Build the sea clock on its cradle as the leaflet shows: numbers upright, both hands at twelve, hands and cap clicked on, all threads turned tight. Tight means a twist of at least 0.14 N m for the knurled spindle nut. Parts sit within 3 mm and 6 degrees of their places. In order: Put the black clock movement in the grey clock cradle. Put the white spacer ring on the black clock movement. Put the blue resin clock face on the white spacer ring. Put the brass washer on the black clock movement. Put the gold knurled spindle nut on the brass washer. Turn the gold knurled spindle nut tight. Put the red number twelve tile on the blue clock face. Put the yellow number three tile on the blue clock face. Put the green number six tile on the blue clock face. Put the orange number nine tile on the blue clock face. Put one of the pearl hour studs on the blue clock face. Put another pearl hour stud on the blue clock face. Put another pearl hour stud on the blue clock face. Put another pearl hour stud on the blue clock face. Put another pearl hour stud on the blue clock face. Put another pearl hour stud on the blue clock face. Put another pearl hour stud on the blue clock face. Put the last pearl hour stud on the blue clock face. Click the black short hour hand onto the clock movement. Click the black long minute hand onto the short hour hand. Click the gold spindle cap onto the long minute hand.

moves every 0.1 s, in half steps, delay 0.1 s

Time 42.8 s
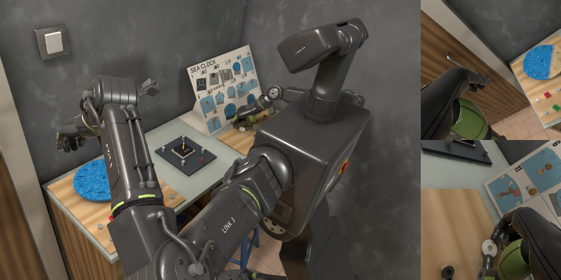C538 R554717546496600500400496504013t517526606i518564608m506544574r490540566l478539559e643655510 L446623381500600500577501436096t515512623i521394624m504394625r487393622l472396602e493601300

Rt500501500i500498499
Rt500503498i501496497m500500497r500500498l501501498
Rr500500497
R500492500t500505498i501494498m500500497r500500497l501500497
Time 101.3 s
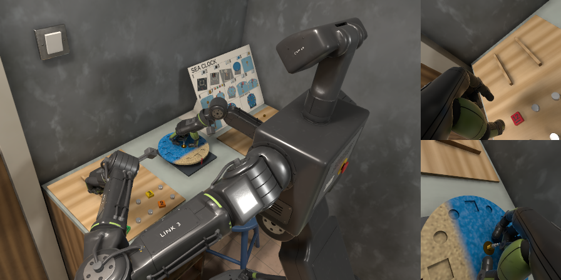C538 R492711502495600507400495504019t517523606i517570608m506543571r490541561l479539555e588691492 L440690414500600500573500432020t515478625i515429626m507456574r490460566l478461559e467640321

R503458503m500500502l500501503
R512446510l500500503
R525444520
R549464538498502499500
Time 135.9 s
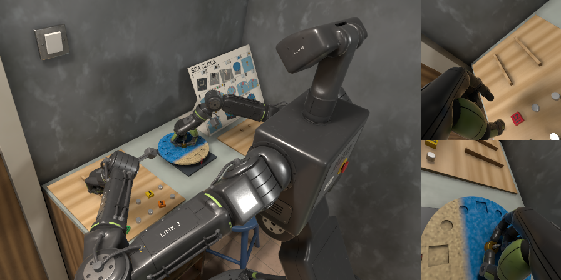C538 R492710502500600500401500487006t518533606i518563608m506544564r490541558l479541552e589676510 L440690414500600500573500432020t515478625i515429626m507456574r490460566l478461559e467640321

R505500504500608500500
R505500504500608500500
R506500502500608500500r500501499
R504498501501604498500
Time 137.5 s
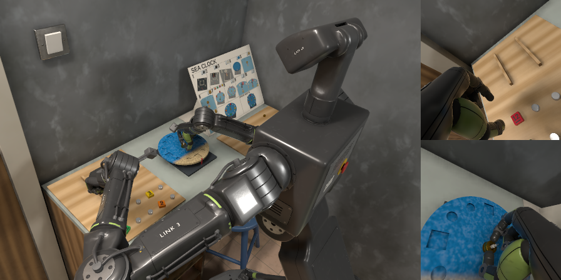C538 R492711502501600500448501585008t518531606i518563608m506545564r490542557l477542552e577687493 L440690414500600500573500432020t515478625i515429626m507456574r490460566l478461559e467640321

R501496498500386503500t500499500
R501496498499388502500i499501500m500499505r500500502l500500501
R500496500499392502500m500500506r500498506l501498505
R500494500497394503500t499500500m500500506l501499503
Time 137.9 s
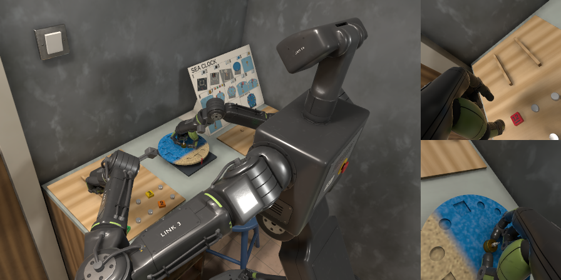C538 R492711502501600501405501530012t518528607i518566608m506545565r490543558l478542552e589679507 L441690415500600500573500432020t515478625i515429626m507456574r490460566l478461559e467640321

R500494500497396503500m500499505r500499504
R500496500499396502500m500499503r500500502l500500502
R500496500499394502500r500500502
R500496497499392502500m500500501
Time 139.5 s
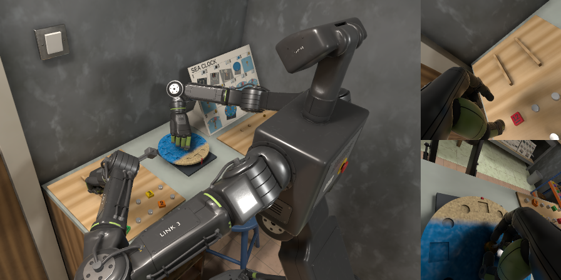C538 R491710502500600500526500403007t517531607i518563608m506543574r490541566l479539560e552655507 L440690414500600500573500432020t515478625i515429626m507456574r490460566l478461559e467640321

R503498503500516500500t500499499i500498499m500500499r500500499l500500499
R504498501500526500500t501502498i501495497m500500497r500500497l500500497
R503498500500546500500l501500497
R502498501502576501500m500500497r500500497e573528531
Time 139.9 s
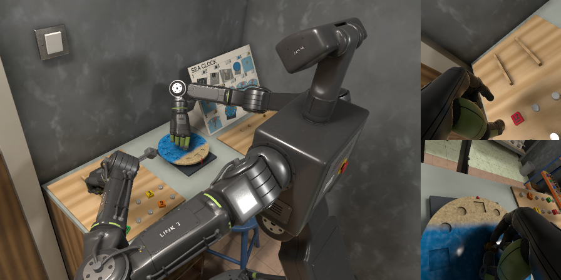C538 R492710502500600500513500401007t517531606i518563608m506543573r490541565l478539559e556657509 L440690414500600500573500432020t515478625i515429626m507456574r490460566l478461559e467640321

R503498503500598503500t500503499i501495498m500500497r500500497l501501498
R505498504499606502500i501494497m500500497l501500498
R505498504497606500500m500500497r500500497l500500498
R503498503499606502500m500500497r500500497l500500498
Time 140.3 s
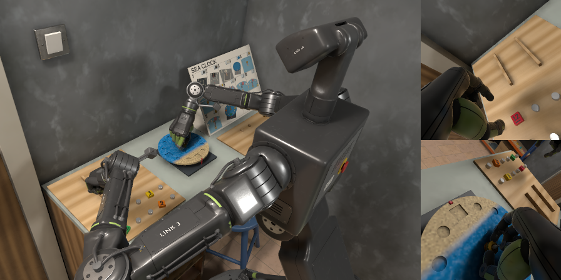C538 R492710502500600501450501414006t518532606i518563608m506543569r490541561l479540555e574664515 L440690414500600500573500432020t515478625i515429626m507456574r490460566l478461559e467640321

R503498503499604502500m500500497l500500498e565544486
R505498504499602502500m500500497r500501497l500501498e546560466
R505498504500602500500m500500497l500501498
R505498504500606500500m500501498
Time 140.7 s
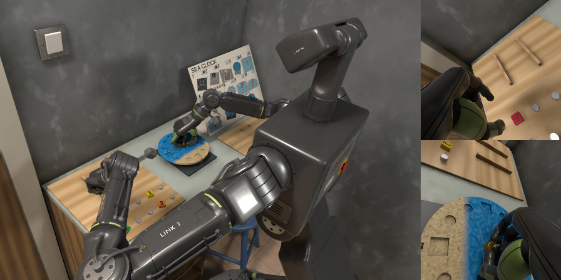C538 R492711502500600500404500473006t518532606i518563608m506543565r490541558l479540553e588673512 L440690414500600500573500432020t515478625i515429626m507456574r490460566l478461559e467640321

R506500502500608500500r499501499l500501499
R504500501500608500500m500501499
R504500501501608498500m500501499r499501499
R504500501501608498500r500501499
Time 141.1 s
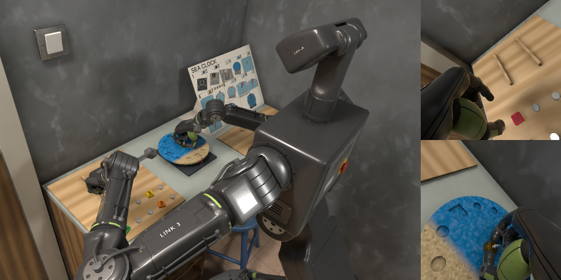C538 R492710502500600499414500550006t518532606i518562608m506544563r490542557l478542551e586683502 L440690414500600500573500432020t515478625i515429626m507456574r490460566l478461559e467640321

R504498501500598500500e429516442
R504498501500558500500t499505498i501493497
hold
R506498502501502498500
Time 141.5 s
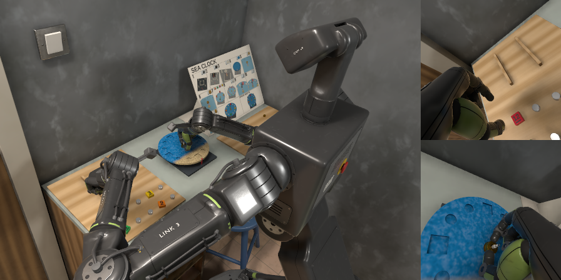C538 R492711502500600499462501593007t518532606i518562608m506545563r490543556l478542551e574687491 L440690414500600500573500432020t515478625i515429626m507456574r490460566l478461559e467640321

hold
hold
R504498501500492500500t499504499i501495498
R504498501500476500500t500501500i500499500
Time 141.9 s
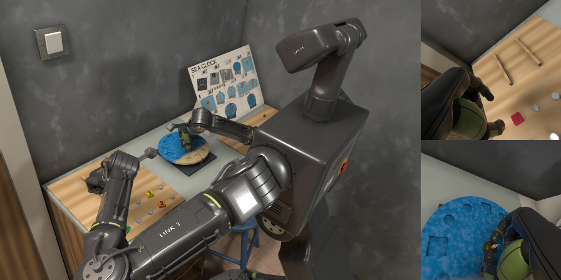C538 R492710502500600500464500593006t518532606i518562608m506545563r490543556l478542551e573687491 L440690414500600500573500432020t515478625i515429626m507456574r490460566l478461559e467640321

R503498503500440500500t500499500i500501500
R503498503500404500500t500496501i500504500e568476566
R503498503499388502500
R502498501499386502500i500502500
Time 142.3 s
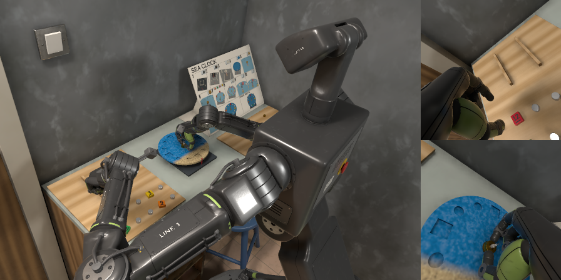C538 R492711502501600500430501571009t519530606i518563608m506545563r490543556l478542551e582685498 L440690414500600500573500432020t515478625i515429626m507456574r490460566l478461559e467640321

R498496499499388504500t500500499
R500494497499392504500t500500499i500501500m500500501r500500501
R500494500497396503500t499500499m500499505r500498503l500500502
R500494500497398503500
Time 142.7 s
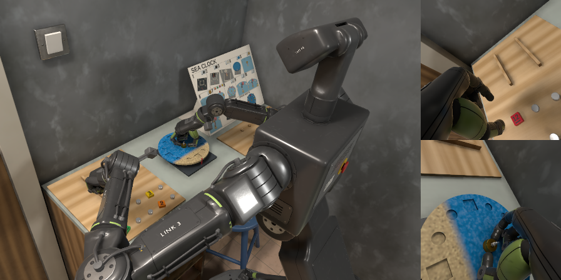C538 R492711503501600501400501498012t519528606i518566608m506545563r490543556l478542551e590675511 L440690415500600500573500432020t515478625i515429626m507456574r490460566l478461559e467640321

R500494500497398503500i499500499
R500496497499394502500r500500502l500500501
R498496499499392502500l500499501
R500496497499390502500i500499500
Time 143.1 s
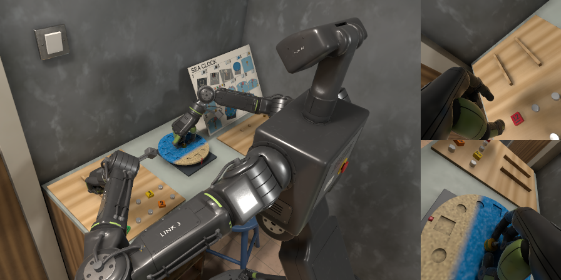C538 R492711503501600501430501429012t518528606i517567608m506544567r490541559l478542553e580667515 L440690414500600500573500432020t515478625i515429626m507456574r490460566l478461559e467640321

R500496497499386502500e390446477
R500496497499386502500m500500501r500500501l501500501
R500494500502408501500m500499504r500500502l500500502
R503496500502452501500
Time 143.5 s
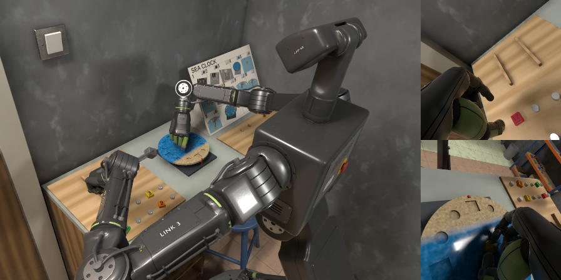C538 R491711502500600499506499400012t518528606i517566608m506544568r490541560l478541554e558657510 L440690414500600500573500432020t515478625i515429626m507456574r490460566l478461559e467640321

Rm500500504r500500502l500500502
Rt500500501m500500503r500500502
Rr500500502l500500502
R503500500501502498500t500505500i501495500m500500502r500499503l501498503
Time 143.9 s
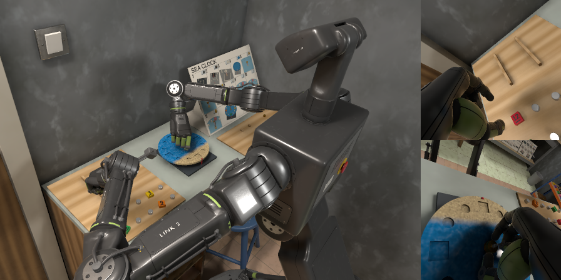C538 R492710502499600500527500404012t518528606i517566608m506543573r490541563l478541557e552655507 L440690414500600500573500432020t515478625i515429626m507456574r490460566l478461559e467640321

R501498498501504498500t500505500
R501498498500508500500t500503500i500498500
R504498501499512502500t500500499i500499499m500500499
R504498501499518502500t500502498i500497498m500500497r500500497l501500498
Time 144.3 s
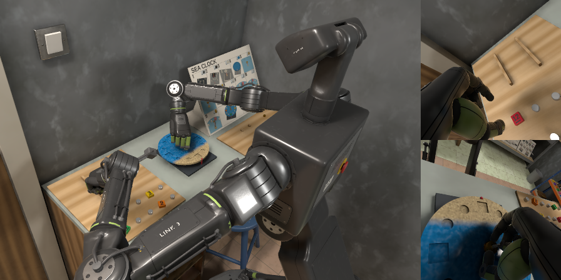C538 R491710502500600500524500403006t518532607i518563608m506543574r490540566l479539560e553655507 L440690414500600500573500432020t515478625i515429626m507456574r490460566l478461559e467640321

R504498501500528500500
R502498501500548500500t501505499i501494498m500500497r500500497l501500497
R502498501500578500500m500500497r500500497l501500497e573528531
R503498503500598500500t500505498i501494497m500500497r500500497
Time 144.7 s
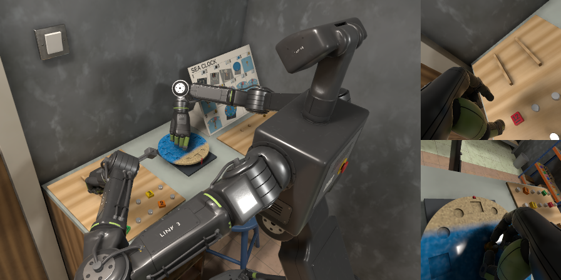C538 R492710502500600500501500400006t518532605i518563608m506543571r490540563l479539557e559658510 L440690414500600500573500432020t515478625i515429626m507456574r490460566l478461559e467640321

R505498504499606502500i501493497m500500497r500500497l500500498
R505498504499608502500m500500497r500500497l500500498
R503498503499606502500m500500497l500500498
R503498503499602502500e563542487
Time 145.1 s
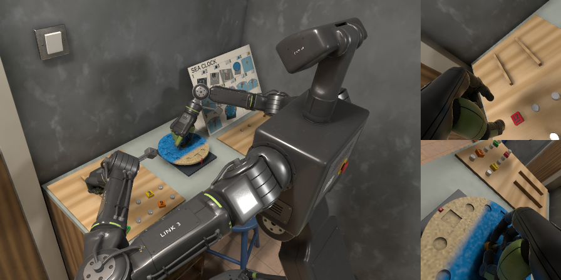C538 R492710502501600500432501427006t518533606i518563608m506543567r490540560l479539554e580665516 L440690414500600500573500432020t515478625i515429626m507456574r490460566l478461559e467640321

R505498504500600500500m500500497r500501498l500501498e546550473
R505498504500600500500
R505500504500602500500
R505500504500606500500t500505498m500501499r499501499l500501499
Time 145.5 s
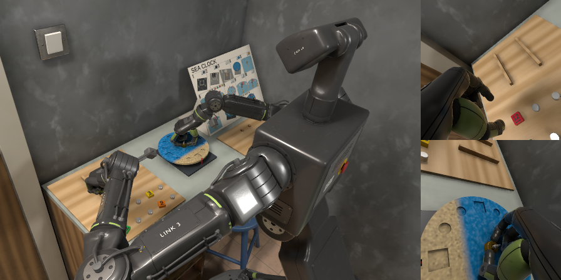C538 R492710502501600500400501493006t518533606i518563608m507543564r491540557l479540552e590674512 L440690414500600500573500432020t515478625i515429626m507456574r490460566l478461559e467640321

R505500504500608500500
R505500504500610500500
R505500504501608498500m500501500r500502499l500501500
R506498502501598498500
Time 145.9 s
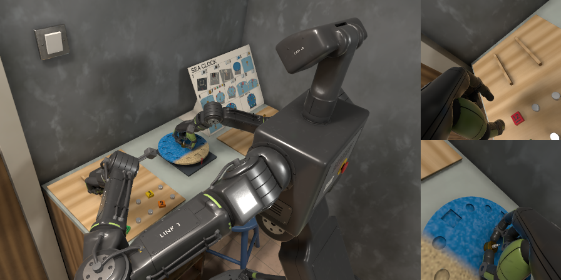C538 R492710502500600499425501567006t519533606i518563608m507544563r490541556l478541551e583684501 L440690414500600500573500432020t515478625i515429626m507456574r490460566l478461559e467640321

R506498502503560500500
hold
hold
hold
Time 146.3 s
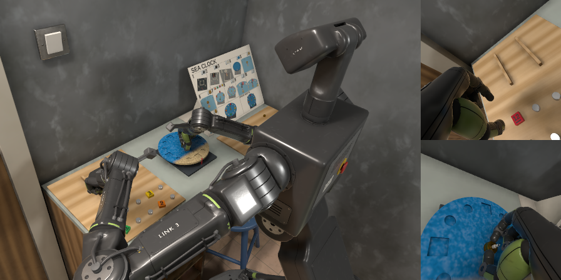C538 R492710502500600500464500593006t519532606i518562608m506545563r490543556l478542551e573687492 L440690414500600500573500432020t515478625i515429626m507456574r490460566l478461559e467640321

hold
R506498502500492500500t499504499i501495498
R505498504500476500500t499501499i500499499
R505498504500440500500t500499500i500501500
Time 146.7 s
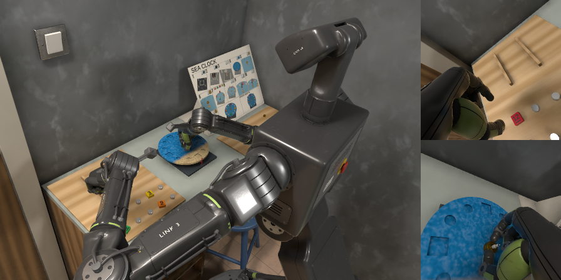C538 R492710502500600500462500593006t519532606i518562608m506545563r490543556l478542551e574687492 L440690414500600500573500432020t515478625i515429626m507456574r490460566l478461559e467640321

R505498504500404500500t500496502i499504500
R503498503500388500500t500496500e570462573
R500498500499384502500
R500496497499388502500t499499499m500499504r500500503l500499501
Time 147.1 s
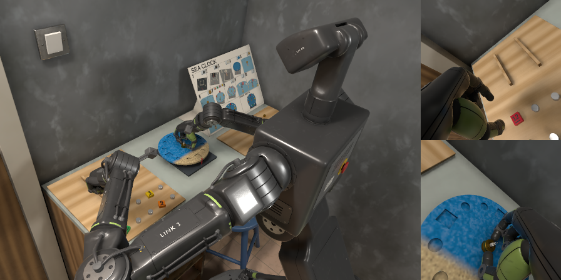C538 R493711503502600500417501555011t519529607i517565608m506545563r490543556l478542551e585682503 L441690415500600500573500432020t515478625i515429626m507456574r490460566l478461559e467640321

R500494497499392504500m500500506r500499504l501498505
R500494497497396503500m500500506r500497505
R500494500497398503500m500499505r500498505l500500503
R500494500497398503500m500499504r500499504l500500503
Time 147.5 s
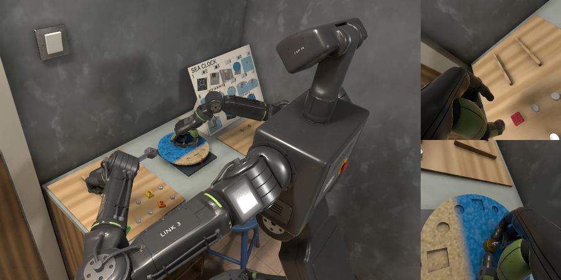C538 R492711502502600501402502479012t518528606i517566608m506545568r490541560l479540555e589672514 L440690414500600500573500432020t515478625i515429626m507456574r490460566l478461559e467640321

R498494499497396503500i500500499r500500502l500500502
R498494499497394503500r500500501
R500496497499392502500i500499499
R503496497500390503500e394450481
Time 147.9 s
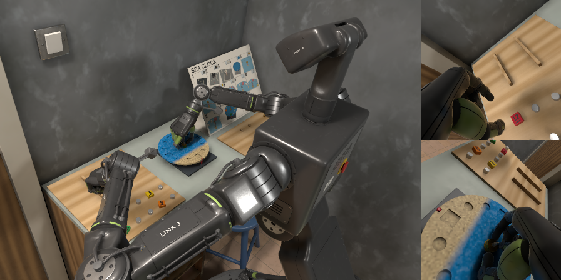C538 R492711503501600500445501417012t518528606i517567608m506544572r490540564l478540558e575665515 L440690414500600500573500432020t515478625i515429626m507456574r490460566l478461559e467640321

R501496498502388501500r500500501
R500496500500404500500m500500501l500500501
R501496498500448500500r500500501
R504496501500484500500m500500501r500500501
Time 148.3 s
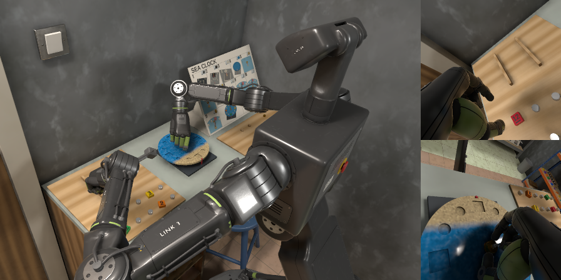C538 R491710502500600500520500402012t518528606i517566607m506544572r490540564l478540558e554655508 L440690414500600500573500432020t515478625i515429626m507456574r490460566l478461559e467640321

Rt499500501m500500501r500500501l501500501
hold
Rt500505500i501496500r500500501
R501500498502504501500t500505500
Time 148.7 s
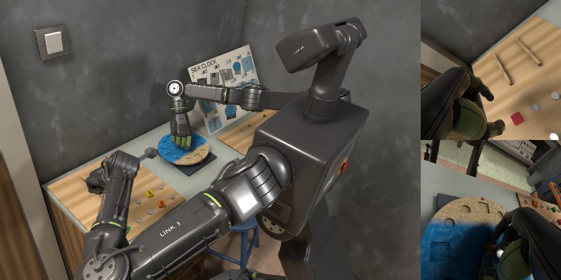C538 R492710502500600499527499404012t517528607i517566607m507544574r490540565l479540559e552654507 L440690414500600500573500432020t515478625i515429626m507456574r490460566l478461559e467640321

R501500498502508501500i500496501
R504498501500512500500t500499499i500500499
R504498501500518500500t500501498i500498498m500500498r500501498l500500498
R504498501500526500500t501504498i501496497m500500497r500500497
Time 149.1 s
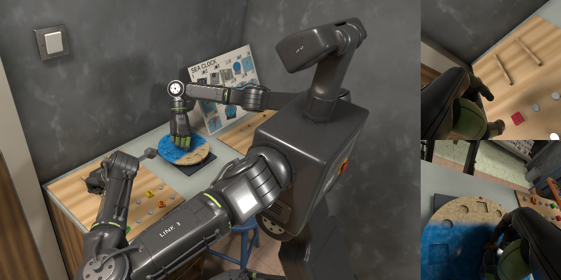C538 R492710502500600500522500402007t517532606i518563608m507544574r490540566l479540559e554655508 L440690414500600500573500432020t515478625i515429626m507456574r490460566l478461559e467640321

R502498501500544500500m500500497r500500497l500500497
R503498503500574500500i501495499m500500497r500500497e570526531
R503498503499598502500t501504498i501494498m500500497r500500497l501501498
R505498504499606502500t500505498m500500497r500500497l501501498
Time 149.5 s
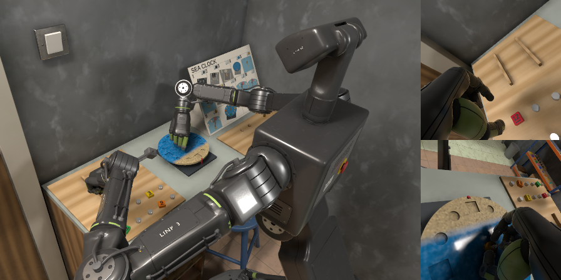C538 R492710502500600501487501401006t518532606i518563607m507544570r490540563l479540556e563659513 L440690414500600500573500432020t515478625i515429626m507456574r490460566l478461559e467640321

R505500504499608502500m500500497r500500497l500501498
R503500503499608502500m500500497l500500498e583530506
R503500503499606502500m500500497r500501497l500500498e567544485
R505498504500602500500m500500497l500501498
